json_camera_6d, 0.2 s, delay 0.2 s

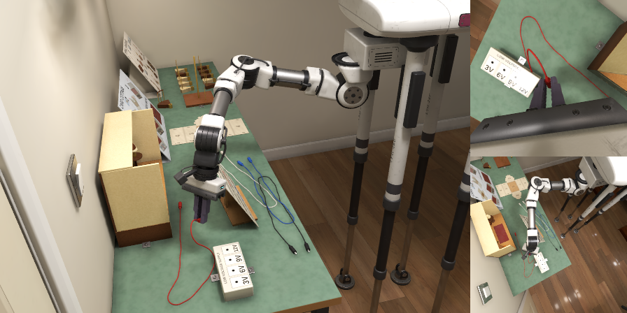R -94 166 1149, -11 94 31, -85 -25 46, 11. Base. Camera 1680, -7 -85 -52
{"arm": {"position": [-0.094, 0.166, 1.149], "rotation": [-0.509, 0.213, -0.834, -0.853, -0.254, 0.455], "gripper": 0.011}, "base": [0.000, 0.000, 0.000]}

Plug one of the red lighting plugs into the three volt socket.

{"arm": {"position": [-0.051, 0.210, 1.089], "rotation": [-0.607, -0.180, -0.774, -0.690, -0.364, 0.626], "gripper": 0.000}, "base": [0.000, 0.000, 0.000]}
